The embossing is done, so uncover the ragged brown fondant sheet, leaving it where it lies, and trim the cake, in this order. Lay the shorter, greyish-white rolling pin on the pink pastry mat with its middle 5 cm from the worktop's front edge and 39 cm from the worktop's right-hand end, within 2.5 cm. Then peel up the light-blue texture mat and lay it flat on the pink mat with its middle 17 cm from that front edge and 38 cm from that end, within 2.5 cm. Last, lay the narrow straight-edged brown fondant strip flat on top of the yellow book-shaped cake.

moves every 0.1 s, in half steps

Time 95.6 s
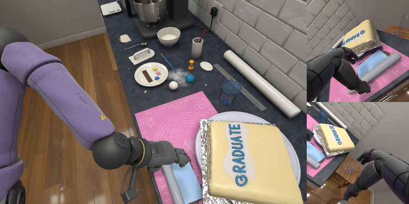C553 R511585222499600500595501531082t517489604i526592607m507592607e519545145 L497616280500600500404500471072t517503605i526416607m507416607e422538317

L501520496
L502536493t500494500i500505500m500505500
L504548492t500494500i500505500m500505500
L500550494t500494500i500505500m500505500
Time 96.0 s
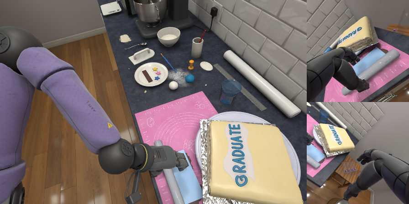C553 R511585222499600500595501531082t517489604i526592607m507592607e519545145 L498624279500600500404500471059t517496605i526422607m507422607e427542318

L499542496t500494500i500505500m500505500
L499532496t500495500i500505500m500505500
L499522498t500496500i500505500m500505500
L497514499t500496500i500505500m500505500
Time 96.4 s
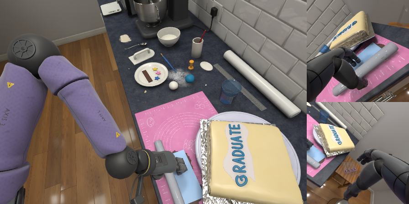C553 R511585222499600500595501531082t517489604i526592607m507592607e519545145 L498632279500600499404500471047t517490605i526428607m507428607e432546319

L497504499t500496500i500505500m500505500
Lt500496500i500505500m500505500
Li500505500m500505500
Lt500497500i500505500m500505500
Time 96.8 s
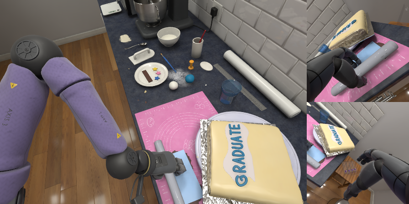C553 R511585222499600500595501531082t517489604i526592607m507592607e519545145 L498633279500600499404500470037t517486605i526433607m507433607e432547320

Lt499497500i500505500m500505500
Lt499502500i500505500m500505500
Li500505500m500505500
Lt500503500i500503500m500500499
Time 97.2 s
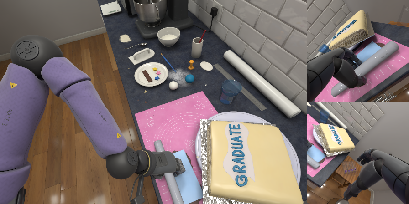C553 R511585222499600500595501531082t517489604i526592607m507592607e519545145 L498632279500600499404500470031t516486606i526439607m507439607e432547320

Lt501495499i500502499m500501499
Lt501489499i500505498m500502499
Lt501484498i500508498m500504499
Lt501487497i500508497
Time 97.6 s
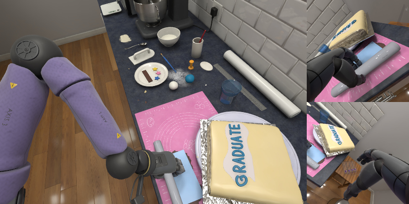C553 R511585222499600500595501531082t517489604i526592607m507592607e519545145 L498633279500600499404500471023t517480605i526441606m507441606e432547320

Lt501487497i500510497m500505499
hold
hold
Li500510497m500505499
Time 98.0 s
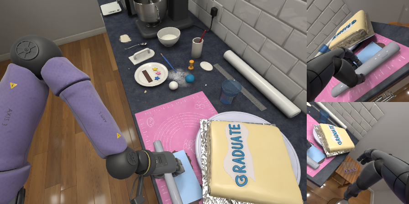C553 R511585222499600500595501531082t517489604i526592607m507592607e519545145 L498632279500600499404500471021t517479605i526442606m507442606e432547320

L499496496
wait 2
L497494497
L497484499
L499470503t501486497i500510497m500505499
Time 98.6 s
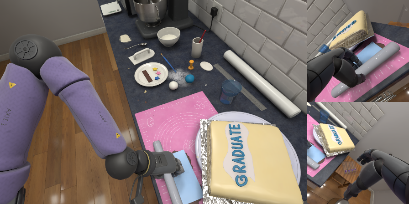C553 R511585222499600500595501531082t517489604i526592607m507592607e519545145 L498631279500600499404500471021t517479605i526443606m507443606e432546319

L492454515
L484446535
L475460563
L466480587502498499500
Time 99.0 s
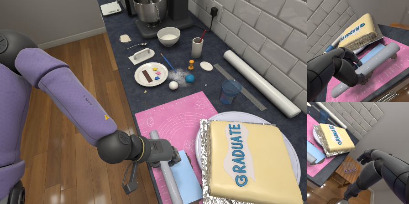C553 R511585222499600500595501531082t517489604i526592607m507592607e519545145 L495622287500600500404500470020t517479605i526443606m507443606e418544321

L461492598
L462496599
L464498592
L465498585e439520495
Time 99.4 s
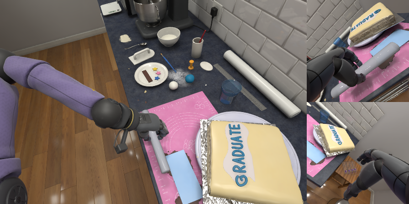C553 R511585222499600500595501531082t517489604i526592607m507592607e519545145 L487622308500600500405500470020t517479605i526443606m507443606e396556326

L467506583e456494487
L468520580501498502500e475486487
L476532559
L487536530
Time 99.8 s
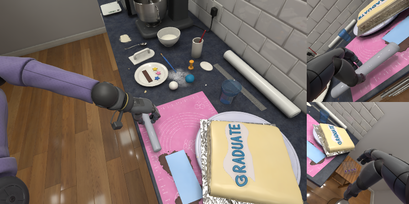C553 R511585222499600500595501531082t517489604i526592607m507592607e519546145 L481627325500600499405500469020t517479605i526443606m507443606e389555323

L492532509502500499500
L496524499
L499512496
L499502496
